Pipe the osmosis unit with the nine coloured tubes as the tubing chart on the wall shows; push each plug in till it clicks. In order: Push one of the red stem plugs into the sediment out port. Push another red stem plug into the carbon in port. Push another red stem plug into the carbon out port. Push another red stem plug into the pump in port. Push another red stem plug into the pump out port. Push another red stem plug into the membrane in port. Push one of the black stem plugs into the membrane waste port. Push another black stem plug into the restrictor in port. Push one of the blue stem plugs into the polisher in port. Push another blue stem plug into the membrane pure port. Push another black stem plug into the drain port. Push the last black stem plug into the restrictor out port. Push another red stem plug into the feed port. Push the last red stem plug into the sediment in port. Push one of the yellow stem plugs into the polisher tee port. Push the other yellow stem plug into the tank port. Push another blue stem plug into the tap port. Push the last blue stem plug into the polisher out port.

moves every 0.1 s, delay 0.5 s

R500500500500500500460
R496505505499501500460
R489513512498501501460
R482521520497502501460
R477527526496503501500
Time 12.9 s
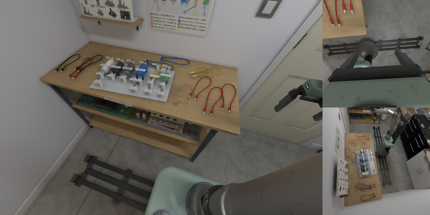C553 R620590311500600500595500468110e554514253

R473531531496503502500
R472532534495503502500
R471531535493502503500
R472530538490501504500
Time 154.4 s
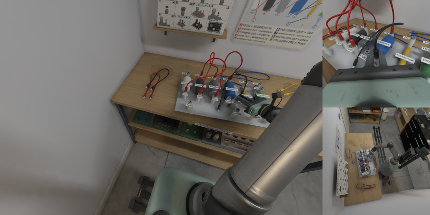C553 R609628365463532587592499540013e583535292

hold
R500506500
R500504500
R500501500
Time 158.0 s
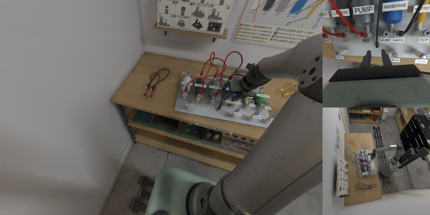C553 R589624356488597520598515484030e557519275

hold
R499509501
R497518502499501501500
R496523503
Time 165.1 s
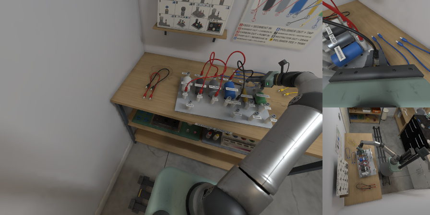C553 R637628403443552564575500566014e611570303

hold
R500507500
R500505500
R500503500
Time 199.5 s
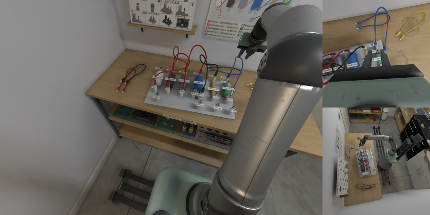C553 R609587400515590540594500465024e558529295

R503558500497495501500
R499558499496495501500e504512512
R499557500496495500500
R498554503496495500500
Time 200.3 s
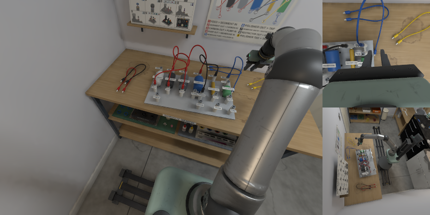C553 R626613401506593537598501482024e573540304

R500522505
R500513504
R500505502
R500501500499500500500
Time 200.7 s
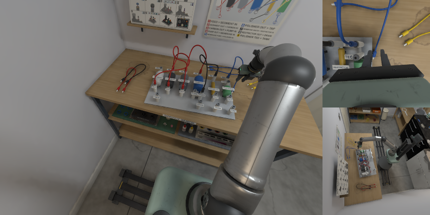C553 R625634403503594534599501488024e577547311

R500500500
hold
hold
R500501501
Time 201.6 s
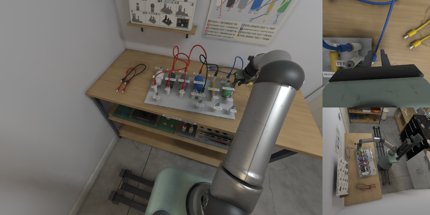C553 R625642405504594533599500488024e579553315

R500505502
R500505502
R501504502
R501504502
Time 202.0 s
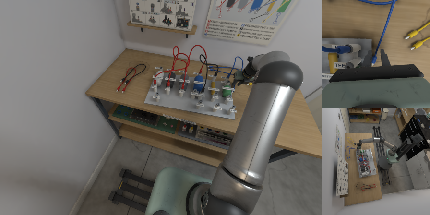C553 R625644406504594534599501488024e579554315

R500504502
R500504502501499499500
R500503501
R500502500500500500500
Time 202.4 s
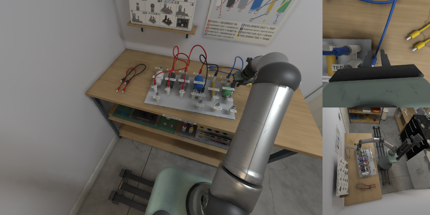C553 R625646407504594534599501488024e579555316

hold
hold
hold
R500500500500500500476
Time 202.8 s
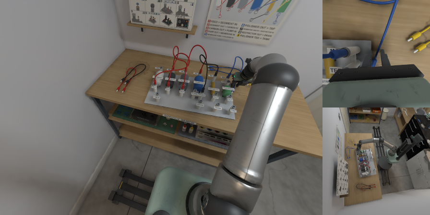C553 R626647407504594535599500489024e580556317

hold
hold
hold
hold
hold
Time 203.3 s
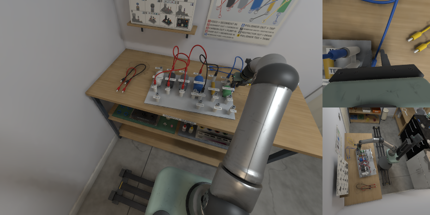C553 R626648407504594534599500489024e580556317

hold
hold
R507499492
R515498484
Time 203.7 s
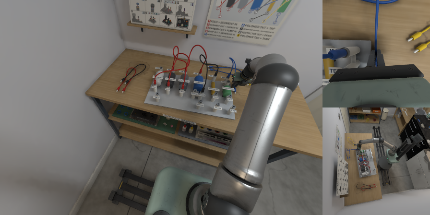C553 R626648407504594534599500489005e580556317

R518498480
R517500481
R515502483
R512502487500500500525
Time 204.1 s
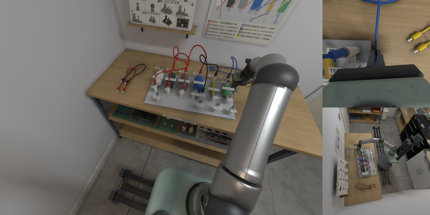C553 R626648407504594534599500489005e580556317

R507501493
hold
hold
R500500499
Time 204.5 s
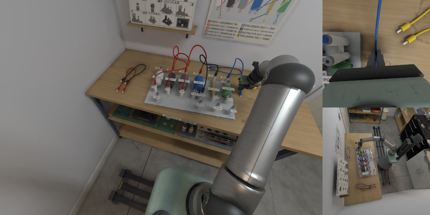C553 R633647399504594535599500489005e584553312

hold
hold
hold
hold
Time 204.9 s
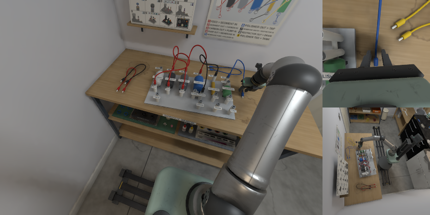C553 R636648396504594535599500489030e586552310

hold
R499501498494501501500
R499502494487502502500
R498502493485503502500
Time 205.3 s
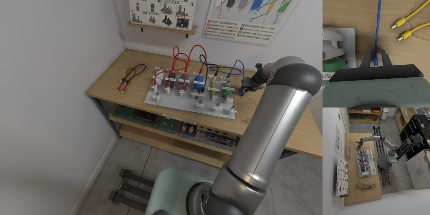C553 R636648396504594535599500489030e586552310

R498501492485503502500
R498501493485502502500
R498502493486502502500
R498502494486503502500
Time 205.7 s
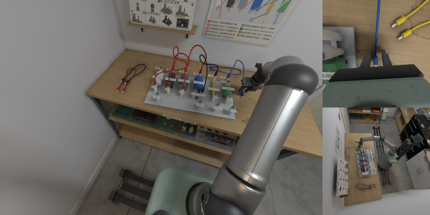C553 R636648395503596529599500488030e585553312

R498501493486503502500
R498502494488502502500
R499501495491501502500
R500501497494501502500
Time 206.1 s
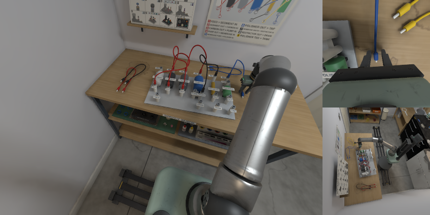C553 R635648392501600506599500484030e583561318

hold
R500500500
hold
hold
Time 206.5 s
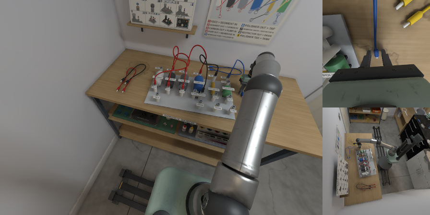C553 R634649389498599487598499480030e585571323

hold
R500500500500500500470
hold
hold
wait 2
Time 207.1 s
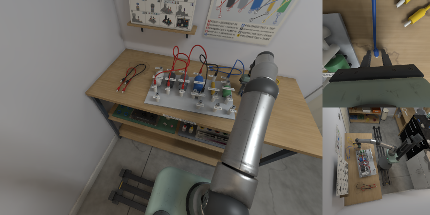C553 R634649389497599484598500479030e586576325

hold
R500486501
R501470501
R502456499503498499500
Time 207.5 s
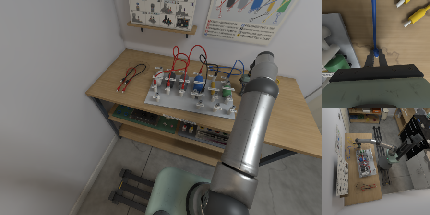C553 R634649389497599484598500479014e586576325

R504450496506497499500
R508450488512494498500
R513455480518490498500e488435460
R515456474523489498500
R518457470526491498500
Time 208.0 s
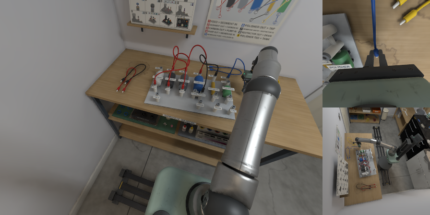C553 R634641389497599484598500480014e586574324

R518457467526493499500
R517457467525496500500
R515461469523498500500
R513466472520500500500
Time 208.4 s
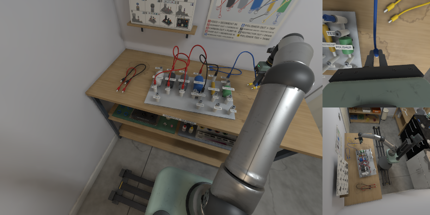C553 R639619383500600506600500492014e583553312

R511472476516500501500
R509478481512500501500
R505486488508501500500
hold
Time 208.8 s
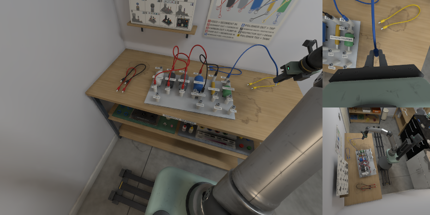C553 R646601369500590543600500500014e581531286

R501500500
hold
hold
hold
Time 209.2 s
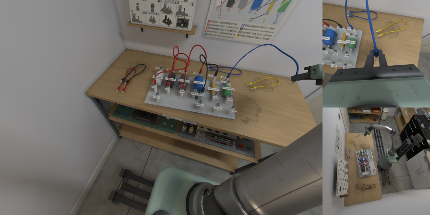C553 R651589359500578562600500500014e579524271

hold
B500502500
B500508500
B500517500
B499527500
B499536500
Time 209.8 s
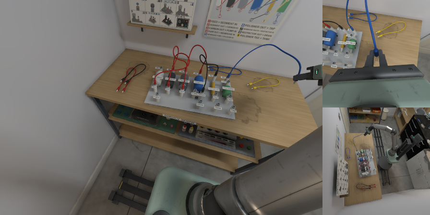C553 R651589359500577563600500499014e579523270

B500545500
B500552500
B499558501
B499562501
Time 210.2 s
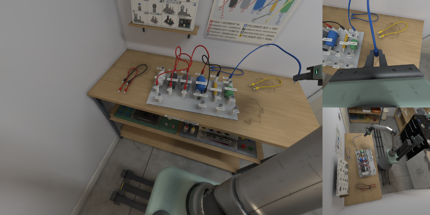C553 R651589359500577563600500499014e580523270

B499565500
B499567500
B500567500
B499566500
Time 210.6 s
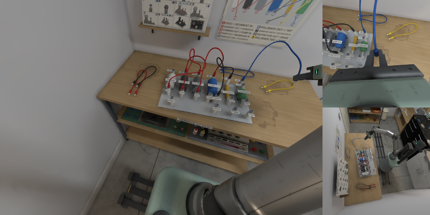C553 R651589359500577563600500499014e582523269

B499563500
B500559501
B499554501
B499547500
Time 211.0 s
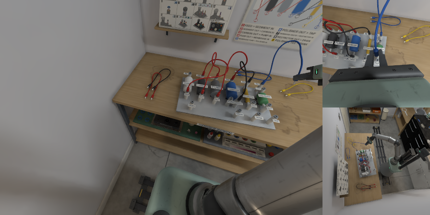C553 R651589359500577563600500499014e583523269

B500540500
B500531500
B500521500
B500511500
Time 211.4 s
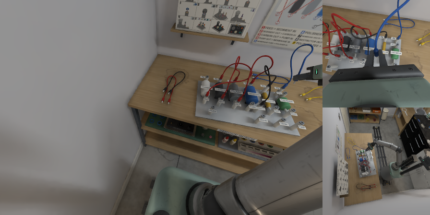C554 R651589358500577563600500499014e582523269

hold
hold
R500500500
hold
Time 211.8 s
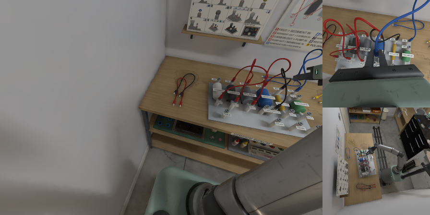C553 R651589359501577563600500499014e580523270

hold
hold
R496505491507500500500
R492511483514499500500
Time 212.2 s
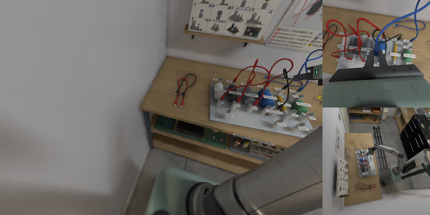C553 R651589359500577563600500499014e579523270

R491521483520500500500
R494533489523503500500
R499539493520505500500
R501539496515504499500
R500537499510502499500
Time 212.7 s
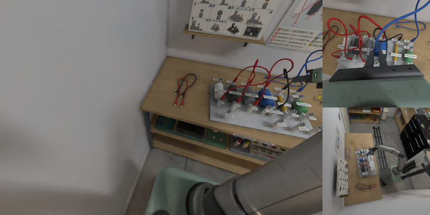C553 R650590356500573569600500499014e578522268

R500531500506501499500
R500524500
R500518500501501500500
R500509500
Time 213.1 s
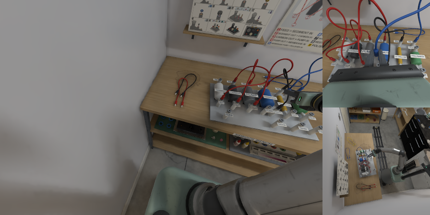C553 R648605352504549587600501495014e582522262

R500503500
hold
hold
hold
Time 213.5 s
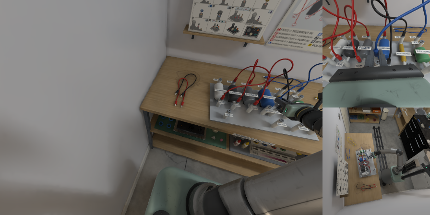C553 R648618351506542590600501493014e591527264

hold
hold
R501500500
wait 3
R500501500
R500503500
R500504500
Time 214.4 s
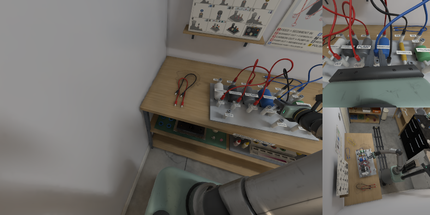C553 R648619351506542591600501493014e593528265

R500504500
R500504500500500499500
R500505500
R499505499
R499505499
